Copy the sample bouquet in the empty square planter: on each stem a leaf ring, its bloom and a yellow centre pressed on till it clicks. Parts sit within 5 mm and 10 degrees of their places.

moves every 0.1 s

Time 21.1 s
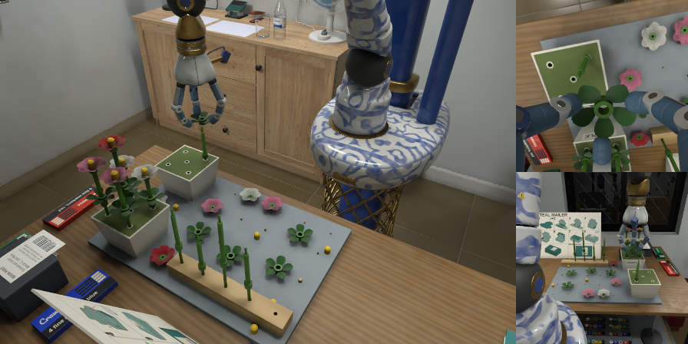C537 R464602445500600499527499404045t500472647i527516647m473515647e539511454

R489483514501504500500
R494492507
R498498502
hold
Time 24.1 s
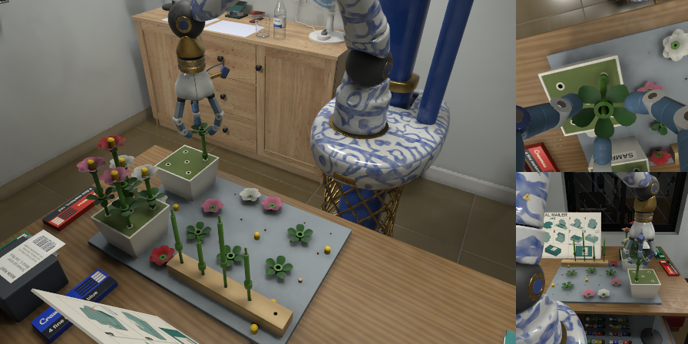C537 R463616451500600500524500403044t500472646i527516646m474516646e534514451

R501510500
R501520500
R500525500
R500526500499500500500
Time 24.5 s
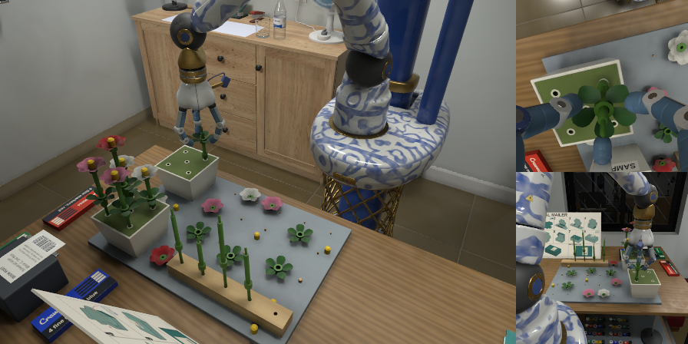C537 R463623451500600500524500403044t500472646i527516646m474516646e531516450

R500521500
R500514500
R501507500
hold
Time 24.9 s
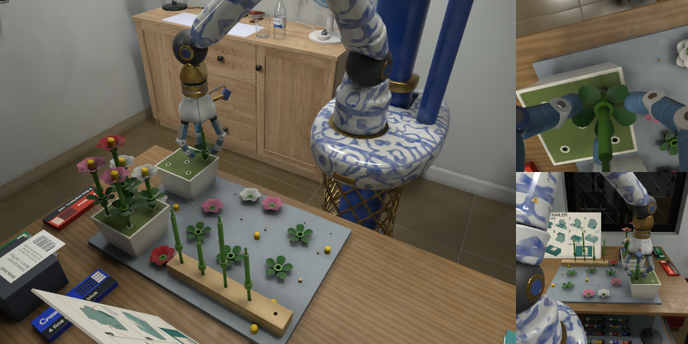C537 R463630451500600500524500403044t500472646i527516646m474516646e528518448

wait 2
R500500500t500501500i498499500m501499500
Rt500499500i499500500m501500500
R500501500i501500500m499501500
Rt500498500i502501500m498501500
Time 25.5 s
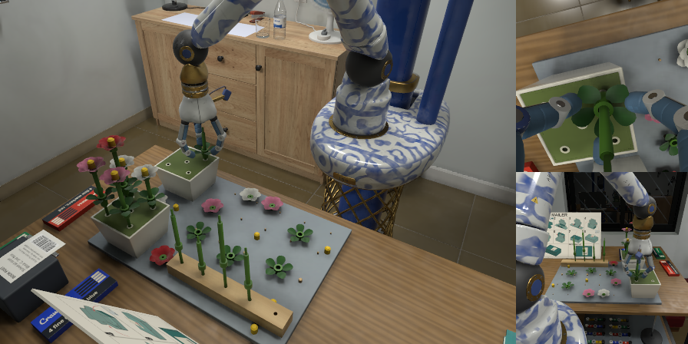C537 R463630451500600500524500403045t500471647i527516647m473516647e528518448

Rt500498500i502501500m498501500
R500498500t500497500i503502500m497502500
R500487500t500495500
R500474500m498501500
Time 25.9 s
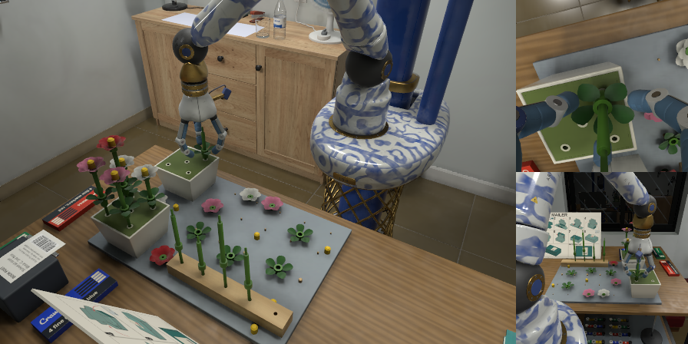C537 R463628451500600500524500403052t500467647i530518647m470518647e529517449

R500462500m499500500e517489506
R499454499
R500458496
R501468491
